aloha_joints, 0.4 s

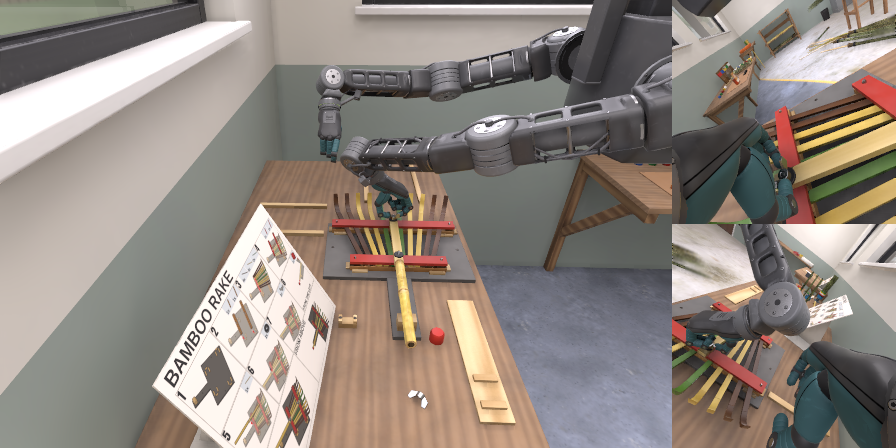R joints 68 20 -52 46 89 -84 -73, 665 -152 180, 0 0 -100, 0 100 0, 25, tips 16 19 106, 16 75 108, 6 43 74, -10 40 66. L joints 68 -13 -88 26 103 -98 -131, 494 -55 44, -1 -1 -100, 98 18 -1, 8, tips 17 -31 107, 18 -63 108, 6 -44 74, -10 -40 66. Torso joints 398. Base. Camera 621 937 650, 3 -84 -54, -100 -4 0
[1.186, -0.224, -1.533, 0.454, 1.790, -1.716, -2.290, 0.08, 0.017, -0.031, 0.107, 0.018, -0.063, 0.108, 0.006, -0.044, 0.074, -0.010, -0.040, 0.066, 1.188, 0.349, -0.905, 0.803, 1.562, -1.472, -1.268, 0.26, 0.016, 0.019, 0.106, 0.016, 0.075, 0.108, 0.006, 0.043, 0.074, -0.010, 0.040, 0.066, 0.398, 0.000, 0.000, 0.000]

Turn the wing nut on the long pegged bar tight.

[1.183, -0.160, -1.521, 0.554, 1.818, -1.670, -2.159, 0.07, 0.017, -0.031, 0.106, 0.018, -0.061, 0.108, 0.006, -0.044, 0.074, -0.010, -0.040, 0.066, 1.188, 0.348, -0.905, 0.803, 1.562, -1.472, -1.268, 0.26, 0.016, 0.019, 0.106, 0.016, 0.075, 0.108, 0.006, 0.043, 0.075, -0.010, 0.040, 0.066, 0.398, 0.000, 0.000, 0.000]
